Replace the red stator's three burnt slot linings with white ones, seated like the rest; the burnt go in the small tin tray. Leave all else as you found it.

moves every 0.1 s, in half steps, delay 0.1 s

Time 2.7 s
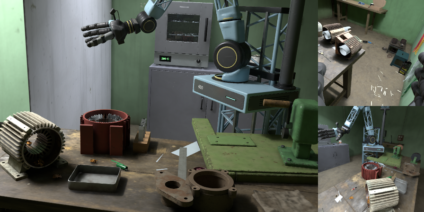C516 R422537640408530475470487595152t500408676i530590678m500590678r470590678e553426636

hold
Ri500503499r500503499
Ri500513494r500513494
Ri500520490r500520490
Ri500528482r500528482
Ri500522485r500522485
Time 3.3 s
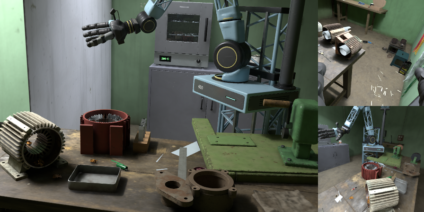C516 R422537640408530475470487595152t500408676i530605672m500590678r470605672e553426636

Ri500515489r500515489
Ri500508494r500508494
hold
hold
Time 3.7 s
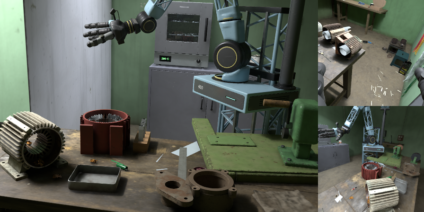C516 R422537640408530475470487595152t500407676i530624657m500590678r470624657e553426636

R500494500t500504500m500497500
R500482500t500507500m500493500
R504462491500492500500t500510500m500490500
R512444479500478498500t500511500m500489500
R520448468500464498500t500510499m500490499
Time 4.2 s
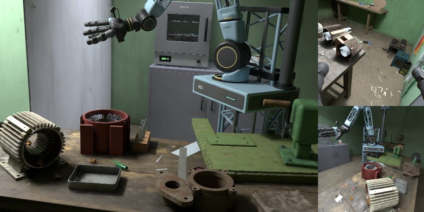C516 R422535640408530475470488595149t500412676i530624658m500585679r470624658e556425634

R527470460499456496500t500508499m500490499
R528490454499450494500t500506499m500489499
R531496447499440494500t500506500m500489500
R535498438499432494500t500507500m500489500
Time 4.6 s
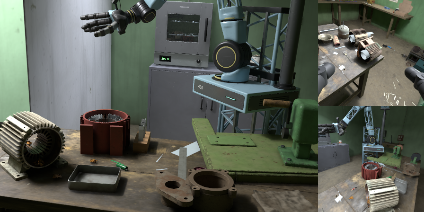C516 R427526631420532449443489581122t500424676i530623658m500570678r470623658e559424634

R538502432498426492500t500508500m500494500
R541502425498420492500t500508500m500494500
R541502427501422494500t500509500m500495500
R536502432501426494500t500509500
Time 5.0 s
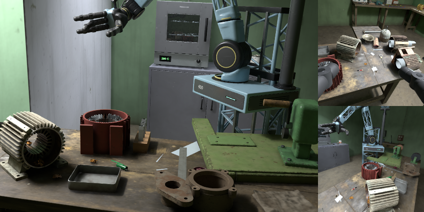C516 R435526618450535421414492550106t500431676i530623658m500561678r470623658e549428641

R528500444501440496500t500500501e442526525
R517502464502462498500t500501500i500499500m500493500r500499500
R509500484500482498500t500498500i500501499m500499501r500501499
R505498493t500503499i500502498r500502498
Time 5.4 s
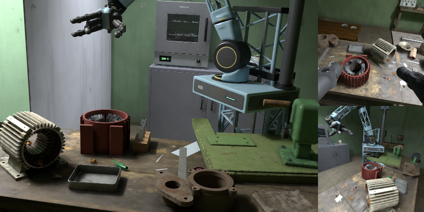C516 R442526605492538408400494506096t500437676i530623658m500556678r470623658e538432645

Rt500506499m500502500
Rt500504500i500503497m500495500r500503497
Rt500501500i500503497m500501500r500503497
Rt500500501m500500499
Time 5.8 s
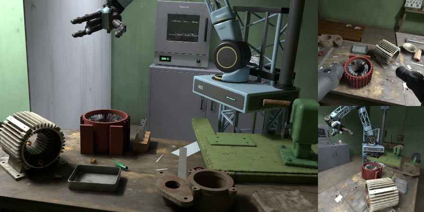C516 R443526604496537407400495502091t500440676i530622660m500554678r470622660e537433646

Rt500502500i500505496m500503500r500505496
R500502498
R497504494500500502500
R492508489i500501499r500501499
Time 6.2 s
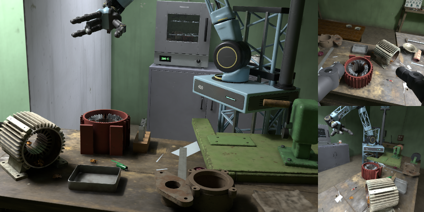C516 R443526604496537407400495502091t500441676i530624658m500555678r470624658e537433646

R488512482501500504500
R485516476501502504500e491504508
R483520473501504506500e492506512
R480524469501504506500e490506512
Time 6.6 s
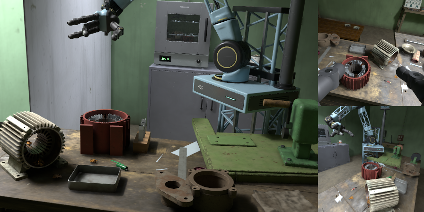C516 R441529599495537407400492502090t500442676i530625657m500556678r470625657e535434646

R476526462502504508500e487508509
R475528454502504508500e485508509
R474530452502506510500e483510509
R474534448502506510500e484512511
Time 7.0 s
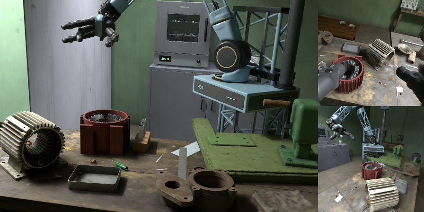C516 R436534591491538408401487505090t500442676i530625657m500556678r470625657e532435649

R475534442502508510500e482512514
R476536437502508510500e480514514
R477536435504508509500e480514514
R481536432506508509500e481516516
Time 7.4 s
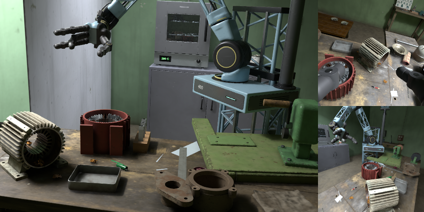C516 R431541580485538409402481508090t500442676i530625657m500556678r470625657e527438651

R483534432506508509500e481516518
R487532431506508509500e479516518
R493532430508508509500e479518518
R499530429508508509500e479518520
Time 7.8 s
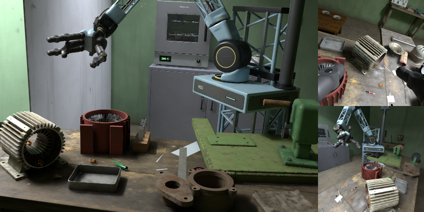C516 R427549565477540411404474513090t500442676i530625657m500556678r470625657e522442655

R501528431509508506500e479520520
R508526433509508506500e480522522
R512522435511506506500e482522522
R521518439511504506500e482522522
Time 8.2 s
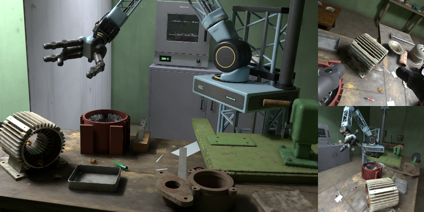C516 R428555550471544415406469516090t500442676i530625657m500556678r470625657e518447659

R524516442513504504500e482522524
R525512450515504505500e484520521
R523510461520502510500e489516514
R515508471525498514500e493508505
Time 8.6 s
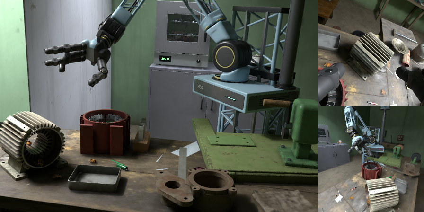C516 R432558539467551421408463514090t500442676i530625657m500556678r470625657e514451664

R510508480527496515500e494504499
R510508488530496517500e495502497
R517508491532494516500e497500496
R519506492531492514500e497500494
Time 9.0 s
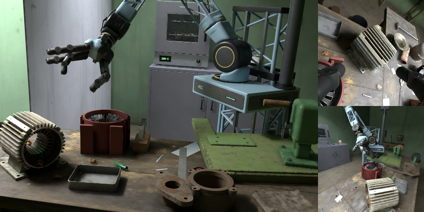C516 R435560536463561430412453505090t500442676i530625657m500556678r470625657e512453665

R521504494531490512500e497498493
R521502494529488513500e497500494
R522500496529486515500e495500493
R522500496531486512500e494500491
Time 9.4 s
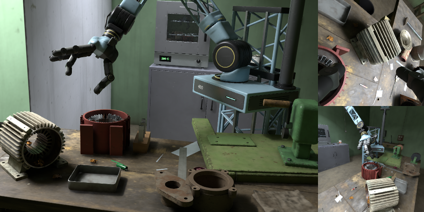C516 R439561535460572443419444485090t500442676i530625657m500556678r470625657e512453664

R522496496529486511500e496500491
R522496498526486509500e497500493
R520496500524486510500e497498493
R520496500522486508500e497498493
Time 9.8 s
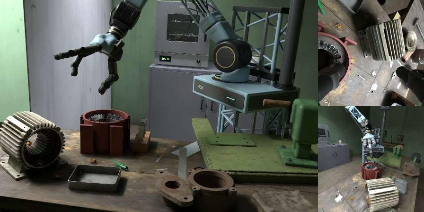C516 R443561535460578452425442468090t500442676i530625657m500556678r470625657e511453662

R518496501520488506500e497500494
R517496503519490504500e497500494
R515496503515490503500e499500494
R513496502513492504500e499498496
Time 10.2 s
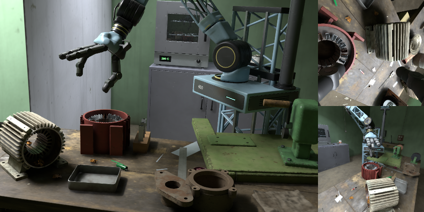C516 R448560536459583461433444452090t500442676i530625657m500556678r470625657e511452661

R509498502511494502500
R506498501506496501500
hold
hold
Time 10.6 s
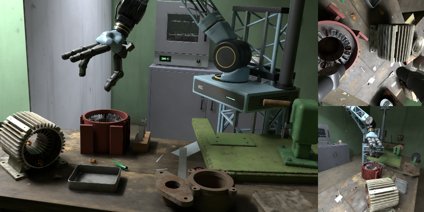C516 R449560536460584465435446446090t500442676i530625657m500556678r470625657e510452660

hold
R500504500
R502510500
R502524500
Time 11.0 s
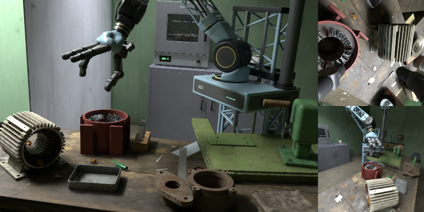C516 R449560536460584465435446446090t500442676i530625657m500556678r470625657e510452660

R502538500e483508487
R502550500502500500500e479512484
R502554500e476512482
R502554500e474514483
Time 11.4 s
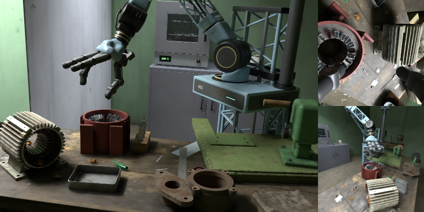C516 R450567536460585465435447445090t500442676i530625657m500556678r470625657e507453658

R502554500e473516485
R502556500e469520486
R502556500e467524488
R502552500e468526490
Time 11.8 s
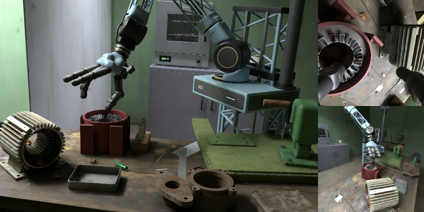C516 R450580536460585465435447445090t500442676i530625657m500556678r470625657e502457654

R500546500e470528494
R500530500
R500516502
R502506500
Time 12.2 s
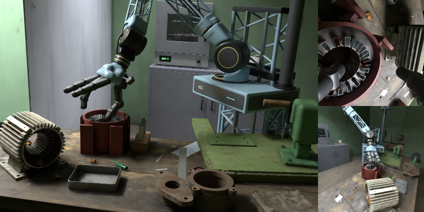C516 R450588536460585465435447445090t500442676i530625657m500556678r470625657e496462653

hold
R500500500
hold
hold
hold
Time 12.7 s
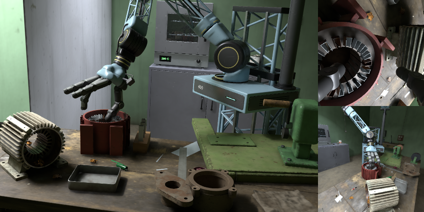C516 R450589536460585465435447445090t500442676i530625657m500556678r470625657e495463653

Rt500503500m500497500
Rt500507500m500493500
Rt500510500m500490500
R500502500500500502500t500512500m500489500
Rt500512500m500488500
R500502500t500512500m500488500
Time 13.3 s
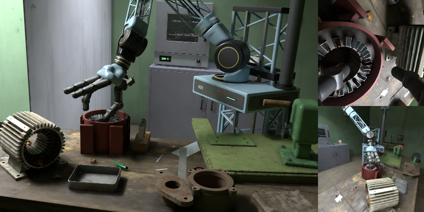C516 R450589536459584465436446445070t500452676i530625657m500545678r470625657e495463653

R498502500t500512500m500488500
Rt500512500m500488500
R500502498t500512500m500488500
R500502498t500502499m500497499
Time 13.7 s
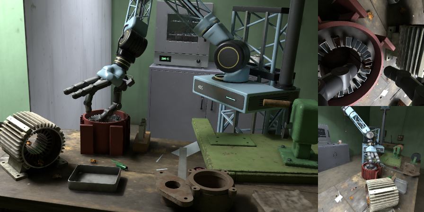C516 R450589536459584465436446445043t500465676i530625657m500531678r470625657e495463652

R500502500t500505499i500497502m500493498r500497502
Rt500502500i500499500m500498500r500499500
Rt500504500i500501499m500497500r500501499
Rt500504501m500499501
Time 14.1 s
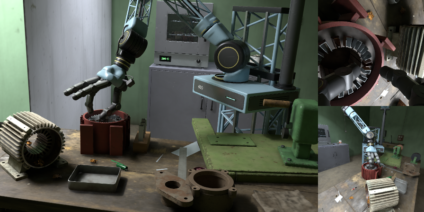C516 R450590536459584465436446445032t500470675i530623658m500525678r470623658e494464652

Rt500501500i500501500m500498500r500501500
Rt500504499i500496503m500493498r500496503
R500502500t500502500i500499501m500498500r500499501
R497510496t500504500m500496500
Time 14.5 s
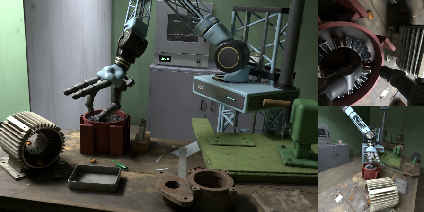C516 R450590536459584465436446445025t500473675i530623658m500521677r470623658e494464652

R495518493500498500500t500504500m500498501
R495522495t500504501i500501499m500496501r500501499
R498520498t500504500m500496500
R502514500t500504500m500495500
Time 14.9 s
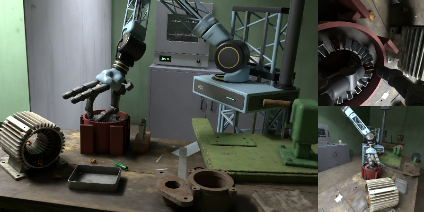C516 R449593535459584465436446445020t500476676i530624657m500519678r470624657e492466652

R502510500t500505500m500495500
R500506500t500505500m500495500
R500504500t500505500m500495500
Rt500505500m500500499
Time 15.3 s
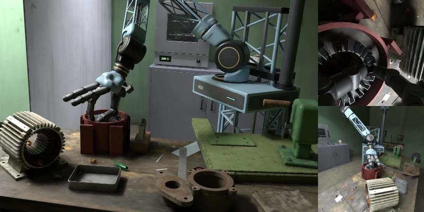C516 R449595535459584465436446445009t500482676i530625657m500514678r470625657e490468652

Rt500505500m500501500
Rt500501500m500499500
R500500500t500502499i500498502m500493498r500498502
R500492500t500503498i500493506m500490497r500493506
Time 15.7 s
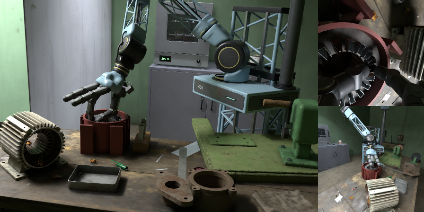C516 R449595535459584465436446445007t500485676i530625657m500515678r470625657e490468652

R498480500t500504498m500490497
R498450500t500504498i500492506m500491497r500492506e533464504
R500418498t500505498i500492506m500491496r500492506e554444506
R500396498t500506498i500492506m500490496r500492506e571434509
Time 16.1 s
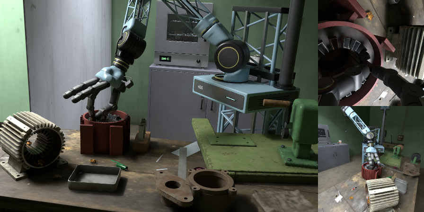C516 R449588535459584465436446445003t500485675i530617663m500511678r470617663e493465652

R499392494500502498500t500507497i500492505m500489495r500492505e565444512
R499404476498504490500i500492505m500488495r500492505e532474510
R503426451496506478500t500507497i500492505m500487494r500492505e488510502
R508458413491510463500t500506498i500492505r500492505e436552484
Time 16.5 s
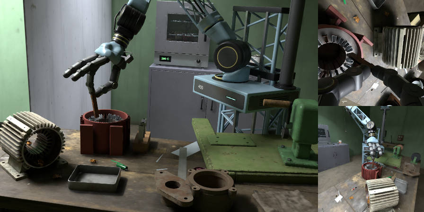C516 R449567532462586465433449446001t500487674i530607670m500511678r470607670e505454654

R514484383486516450500i500492505r500492505e401584460
R515500367481520443500e389600444
R518508360476524441500e396604439
R519528364471528444500e409606442
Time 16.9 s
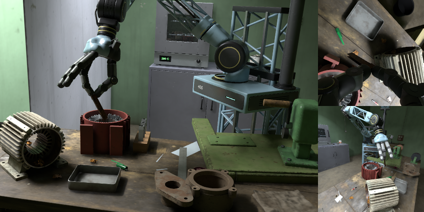C516 R453564508490591459413472460000t500488674i530599675m500511678r470599675e488468647

R518554372468532449500e421608450
R514584404470526463500e438598463
R510602437477518476500e454580474
R506606470488510488500e468564484
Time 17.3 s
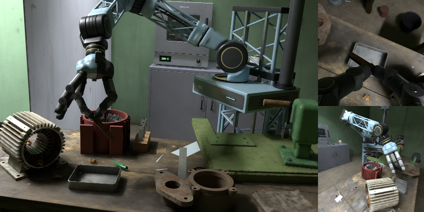C516 R457573486508583444402496479000t500488674i530598675m500511678r470598675e472489635

R504598491e477548488
R501570504498502500500e487528494
R501540504e493514497
R500516502
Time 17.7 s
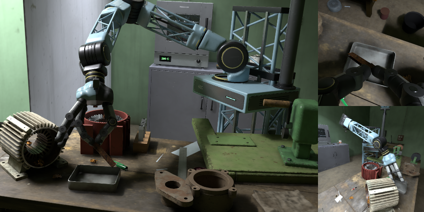C516 R458593481511579439401501484000t500488674i530598675m500511678r470598675e466500631

hold
hold
R497490493500494502500
R490484480501484504500t500504499m500486494
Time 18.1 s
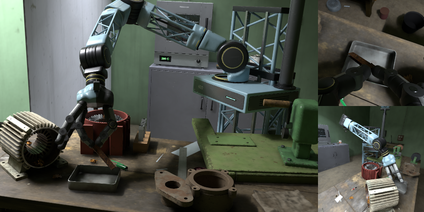C516 R458594482510579439401500483000t500488674i530598675m500511678r470598675e466501631

R481498463503472506500
R475522456505464505500
R481552463503470504500e472588452
R490570480500482502500e481574473
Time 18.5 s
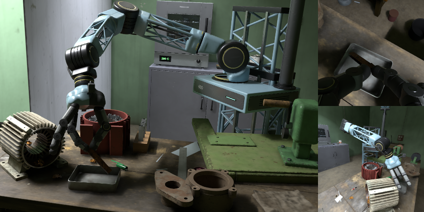C516 R454595474520581444407497463000t500487675i530598675m500511678r470598675e462512625

R497558494e489544488
R498536500e495520497
R500514500e500504498
R500504500e500500498
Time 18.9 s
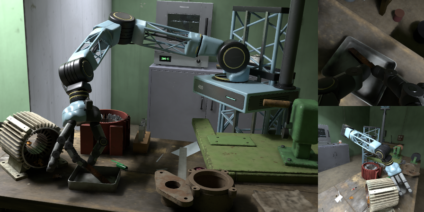C516 R453606473522580445409497459000t500487675i530598675m500511678r470598675e459523621

Re500500500
hold
R500502500t500504499m500489495
R500508500t500501500m500496499
